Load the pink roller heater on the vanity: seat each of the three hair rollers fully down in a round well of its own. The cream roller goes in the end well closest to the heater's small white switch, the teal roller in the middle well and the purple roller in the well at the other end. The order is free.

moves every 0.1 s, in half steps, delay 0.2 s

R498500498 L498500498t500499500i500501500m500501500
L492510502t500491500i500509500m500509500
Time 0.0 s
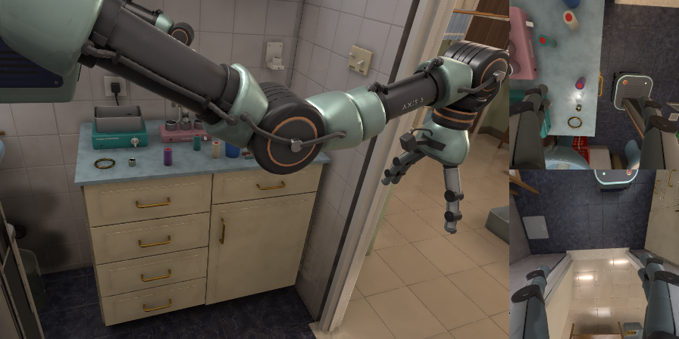C529 R589580384500600500464500593126t500425646i512574647m488574647e517541356 L455605525500600500536500407126t500575645i512426647m488426647e381518516

L484528505t500488500i500512500m500512500
L473550511t500489500i500511500m500511500
L465568518t500491500i500511500m500511500
L459580520t500493500i500511500m500511500
L459588520t500494500i500511500m500511500
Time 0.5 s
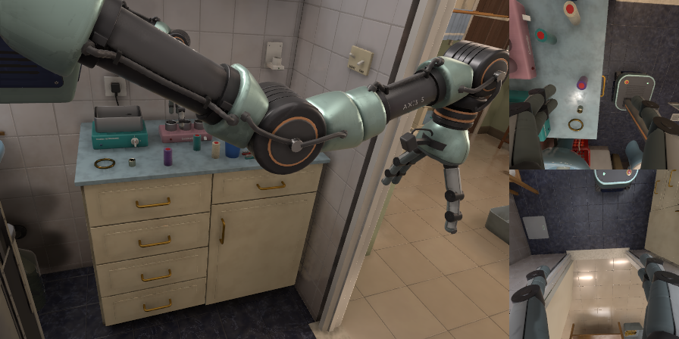C529 R589580384500600500464500593126t500425646i512574647m488574647e517541356 L450614528500600500536500407106t500562646i512439647m488439647e379526512

L463586516t500494500i500511500m500511500
L473570511t500494500i500511500m500511500
L482556507t500493500i500511500m500511500
L490540504t500492500i500511500m500511500
L494524502t500491500i500512500m500512500
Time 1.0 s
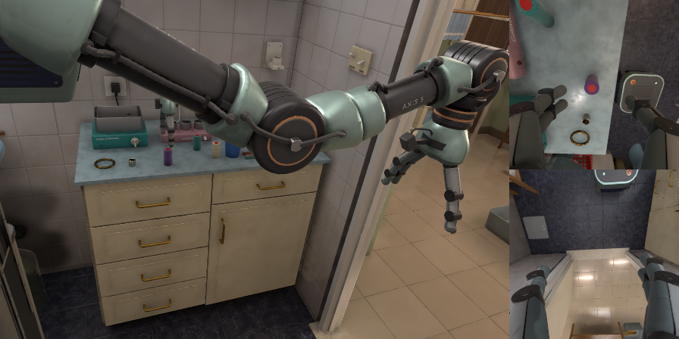C529 R589580384500600500464500593126t500425646i512574647m488574647e517541356 L442634532500600499536500407080t500553646i512456647m488456647e376543502

L496510500t500491500i500510500m500510500
Lt500491500i500505500m500505500
Lt500491500i500504500m500504500
R498502498 Lt500497500i500501500m500501500
Lt500492498i500508498m500508498
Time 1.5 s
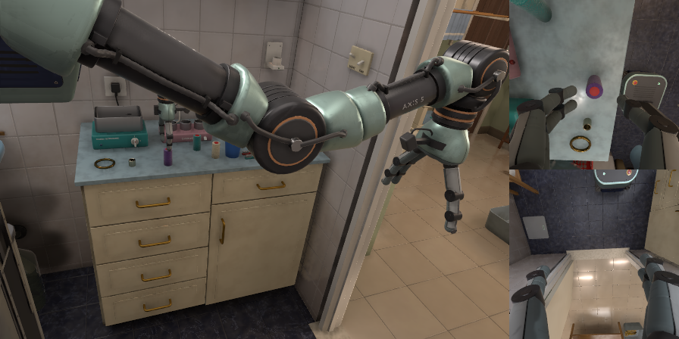C529 R589580384500600500464500593126t500425646i512574647m488574647e517541356 L442637532500600500536500407054t500539646i512468647m488468647e377546500

Lt500496500i500501500m500501500
Lt500495500
Lt500492499i500504500m500504500
Lt500498500i500498500m500498500
hold
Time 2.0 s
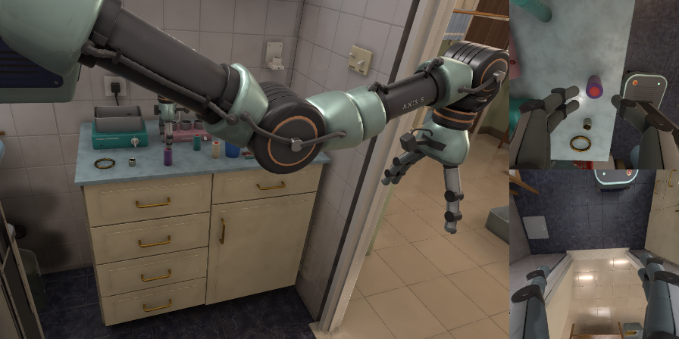C529 R589580384500600500464500593126t500425646i512574647m488574647e517541356 L442637532500600500536500407045t500532646i512471647m488471647e377546500

hold
L496500498
hold
hold
hold
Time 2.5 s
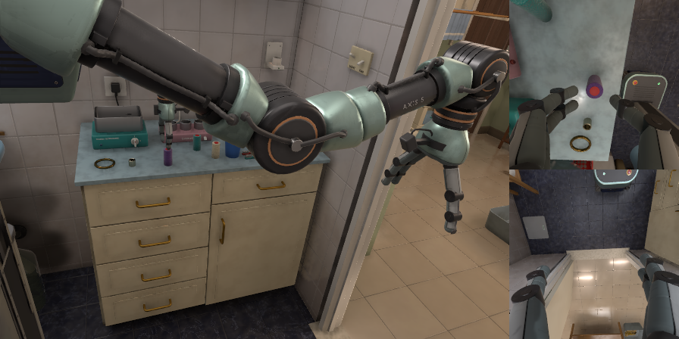C529 R589580384500600500464500593126t500425646i512574647m488574647e517541356 L442637532500600500536500407045t500532645i512469646m488469646e377546500

L500512498t500499500
L500524498t500496499i500503499m500503499
L500534496t500499500i500502500m500502500
L500534496t500496499i500503499m500503499
L500530496t500501500i500499500m500499500
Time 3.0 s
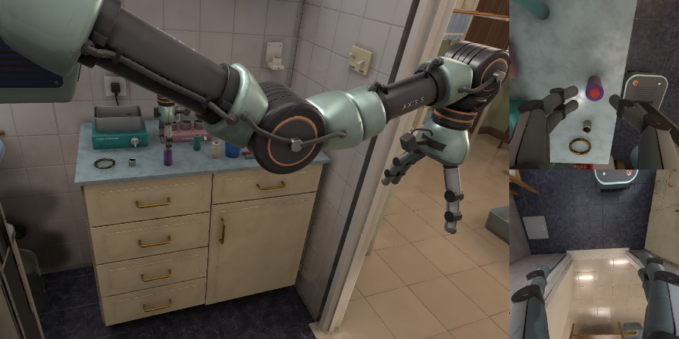C529 R589580384500600500464500593126t500425646i512574647m488574647e517541356 L442641532500600500536500407042t500529645i512470646m488470646e378550497

L500524498t500497500i500503500m500503500
L498520498t500490501i500511501m500511501
L498516498i500511501m500511501
Lt500499500i500501500m500501500
L498504498t500495498i500504499m500504499
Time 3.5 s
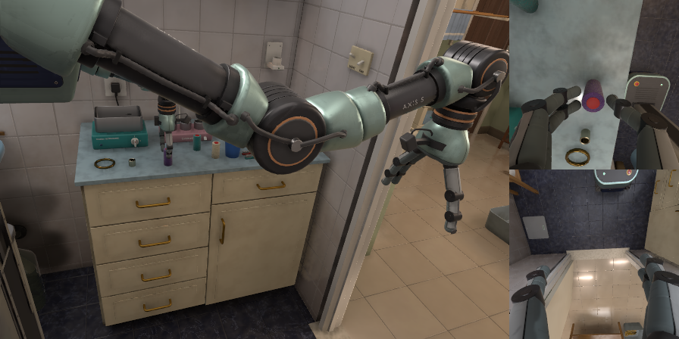C529 R589580384500600500464500593126t500425646i512574647m488574647e517541356 L442647532500600500536500407027t500522646i512478647m488478647e381555494

Lt500490496i500507497m500506497
Lt500485495i500511497m500511497
Li500511497
Lt500493498i500508498m500505499
hold
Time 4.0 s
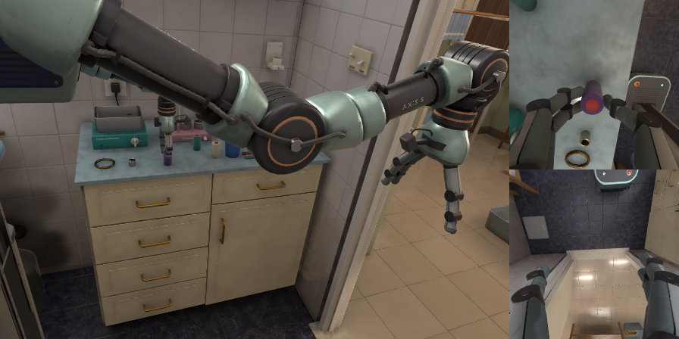C529 R589580384500600500464500593126t500425646i512574647m488574647e517541356 L442648532500600500536500407022t500519645i512479646m488481646e381556494

hold
L498486508
L497468520
L494448532
L492434540
